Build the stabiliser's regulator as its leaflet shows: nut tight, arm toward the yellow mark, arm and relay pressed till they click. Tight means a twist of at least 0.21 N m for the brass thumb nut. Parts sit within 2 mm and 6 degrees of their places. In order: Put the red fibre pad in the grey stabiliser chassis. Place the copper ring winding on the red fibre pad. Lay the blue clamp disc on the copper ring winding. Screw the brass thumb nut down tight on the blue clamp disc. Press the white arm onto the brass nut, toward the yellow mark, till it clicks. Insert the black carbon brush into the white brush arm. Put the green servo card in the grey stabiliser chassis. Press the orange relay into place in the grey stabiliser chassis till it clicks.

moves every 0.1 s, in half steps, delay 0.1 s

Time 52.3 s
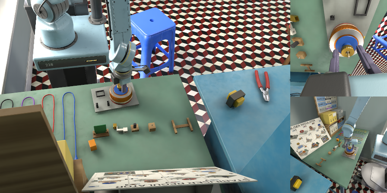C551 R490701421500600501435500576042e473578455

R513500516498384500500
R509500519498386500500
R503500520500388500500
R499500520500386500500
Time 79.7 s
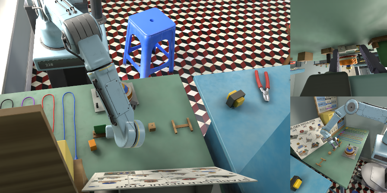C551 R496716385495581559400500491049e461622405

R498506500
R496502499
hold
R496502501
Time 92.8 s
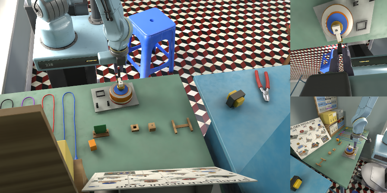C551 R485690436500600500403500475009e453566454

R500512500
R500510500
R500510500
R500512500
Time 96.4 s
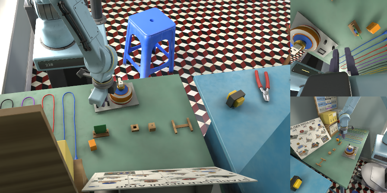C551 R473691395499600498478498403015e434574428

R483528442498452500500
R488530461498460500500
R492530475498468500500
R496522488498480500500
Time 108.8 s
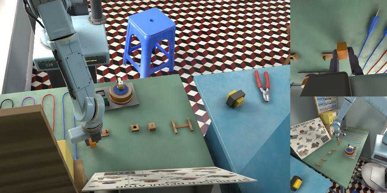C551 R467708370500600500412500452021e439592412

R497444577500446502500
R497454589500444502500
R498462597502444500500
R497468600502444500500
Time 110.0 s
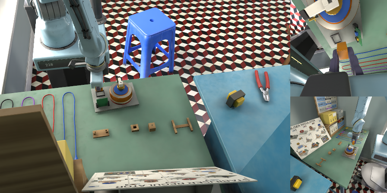C551 R465702428500600500517500401021e446572437

R498544512500484500500
R499528504498492500500
hold
R500502500
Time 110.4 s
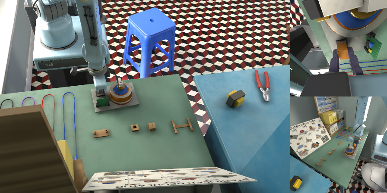C551 R464709429499600500525500403021e455577437

hold
R500500500
R498502498
R495506497502500500500
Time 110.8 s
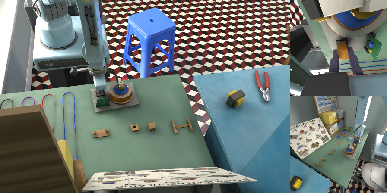C551 R464709429500600499525500403021e456577437

R497510496
R498510498
R500510500
R500510500
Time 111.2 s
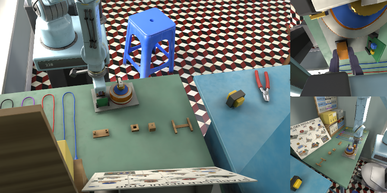C551 R464711429500600500525500403021e458579435

R500510500
R502510500
hold
R502506498
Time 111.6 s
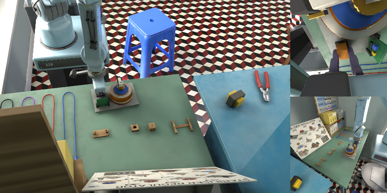C551 R464712429500600500525500403021e459580436

hold
hold
R500500500500500500500
hold
hold
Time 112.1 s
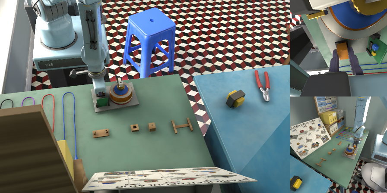C551 R464712429500600500525500403021e459579436

hold
R500500500500500500515
R500500500500500500513
hold
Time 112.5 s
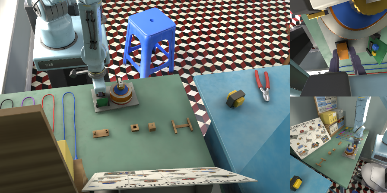C551 R464712429500600500525500403034e459579436

hold
hold
R500502500
R500500502
R500488502
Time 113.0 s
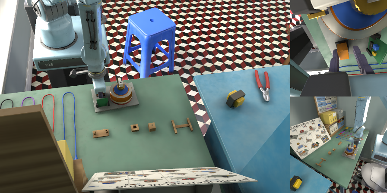C551 R464712429500600500525500403034e459580436

R500474502
R500468502
R500466500500500500516
R500454500
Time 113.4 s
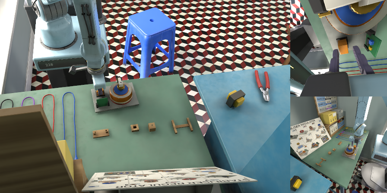C551 R464705429500600500525500403035e451574437

R500438500
R500426500
R500420498
R500420498
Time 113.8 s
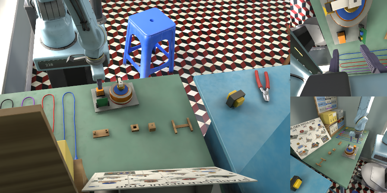C551 R464692429500600500525500403050e437567440

R502422500
R504428499
R504438497
R506452497
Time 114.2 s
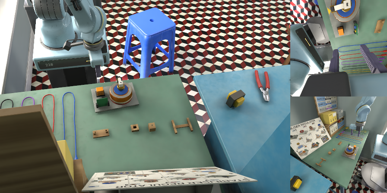C551 R464674429500600500525500403050e422557454

R504466497
R504482497
R502494500
hold
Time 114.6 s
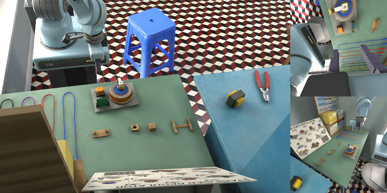C551 R465669429500600500525500403050e420556458

hold
hold
hold
hold
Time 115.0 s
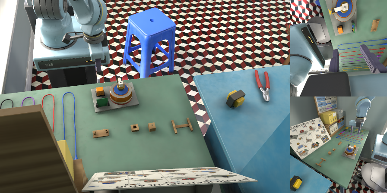C551 R465669429500600500525500403050e420556458

hold
hold
hold
hold
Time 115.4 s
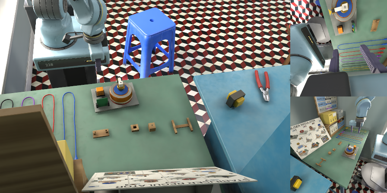C551 R465669429500600500525500403050e420556458

done
